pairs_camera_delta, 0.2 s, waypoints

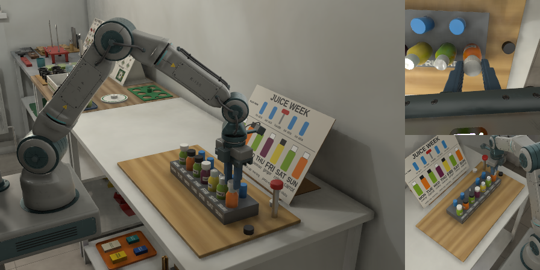R 85 134 1265, -1 92 38, 57 31 -76, 28. Base. Camera 1576, 1 -92 -38

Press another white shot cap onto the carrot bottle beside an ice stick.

position x=+0 y=+7 z=+3 grip=-10 | base forward=+0 left=+0 turn_left=+0.0
